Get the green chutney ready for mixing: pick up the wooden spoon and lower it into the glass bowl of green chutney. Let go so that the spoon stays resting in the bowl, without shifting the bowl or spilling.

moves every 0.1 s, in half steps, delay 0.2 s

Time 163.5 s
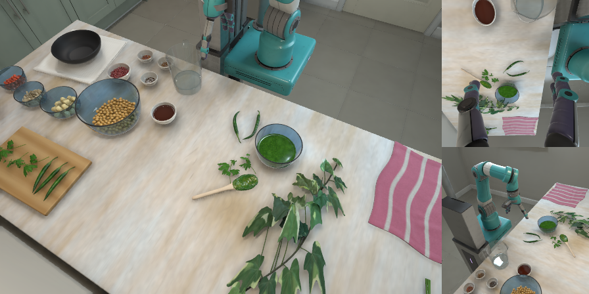C559 R498606394500600500548500588106t500437622i510562623m490562623e540559443

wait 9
R501502498t500501500i500499500m500499500
R499510485t500509500i500491500m500491500
R499520468500498500500t500512500i500488500m500488500
R499534446499494502500t500511500i500489500m500489500
R497548428497488503500t500509499i500490499m500490499
R498558416494480504500t500507499i500490497m500490497
R499562408493474506500t500506499i500489494m500489494
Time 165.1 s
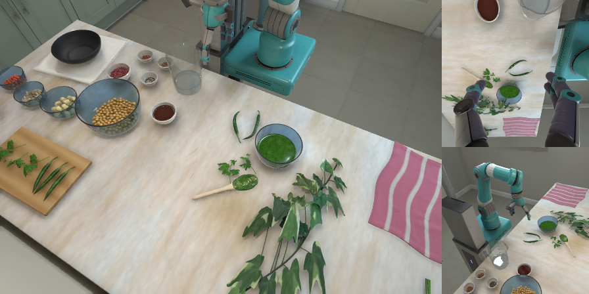C559 R497611386499600500545500589087t500448623i510550624m490550624e536561437

R498564403493470508500t500506499i500487489m500487489
R498564403493470508500t500507496i500488488m500488488
R497566405491470507500t500507493i500489491m500489491
R497568407491470507500t500508490i500490495m500490495
R495570406490470509500t500511489i500490498m500490498
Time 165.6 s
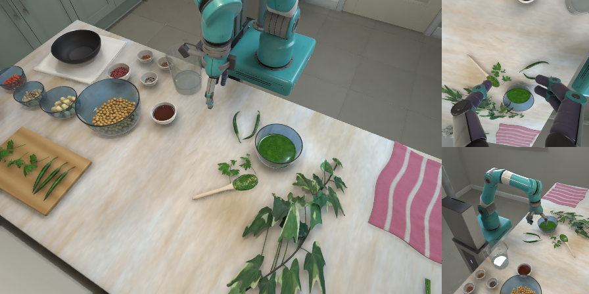C559 R497627362495600495523506597058t500459620i510531612m490531612e531569420

R494572408491470507500t500510492i500495499m500495499
R495574411493470508500t500508496i500495500m500495500
R494576414493470508500t500505499i500496500m500496500
R495582417493476506500t500505500
R493586422494484504500t500506500i500499500m500499500
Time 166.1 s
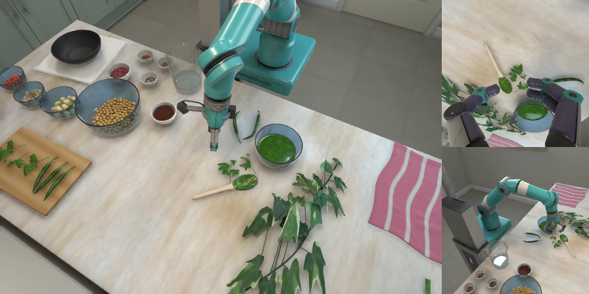C559 R495644341491599489499511599036t500472608i510522609m490522609e528581407

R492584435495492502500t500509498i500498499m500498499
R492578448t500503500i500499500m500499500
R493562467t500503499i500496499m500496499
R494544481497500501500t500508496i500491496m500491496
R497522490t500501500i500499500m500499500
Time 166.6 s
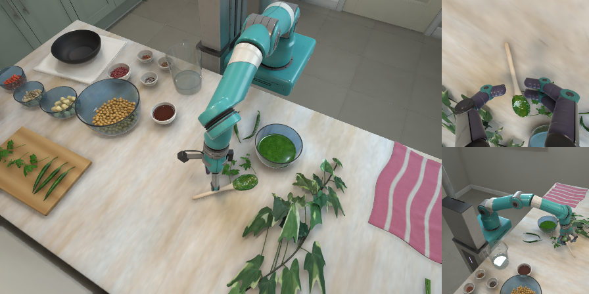C559 R494667322490598485486514598024t500480608i510518609m490518609e524608391

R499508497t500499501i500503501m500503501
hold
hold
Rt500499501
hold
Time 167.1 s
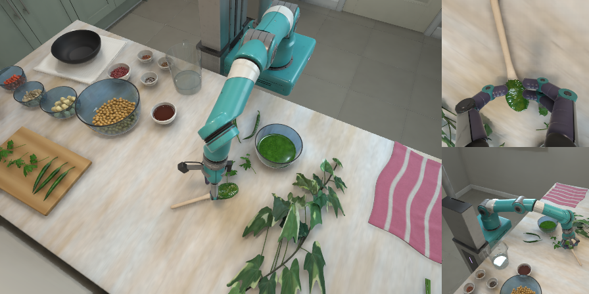C559 R493671320490598484486515598021t500482607i510517608m490517608e524610390

R498496499499492502500
R498488499497480503500
R496484500496462505500
R495484502495442509500
R496486500494428511500
R497486501493418512500
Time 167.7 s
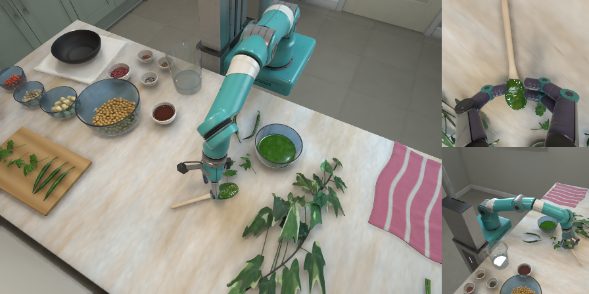C559 R492669320490597480466516593023t500481608i510518609m490518609e523605393

R496486500494412517500
R494486500495410519500
R494488500499412521500
R494490498500412522500
R493490497502412524500
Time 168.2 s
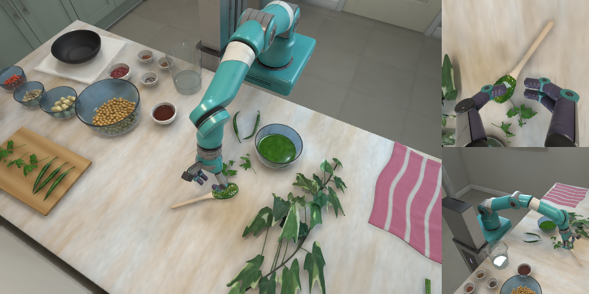C559 R491665320496595470410510543023t500481608i510518609m490518609e521600396

R491490496503412527500
R491492496504414529500
R489498494506414530500
R489504494508414531500
R492508493509416533500
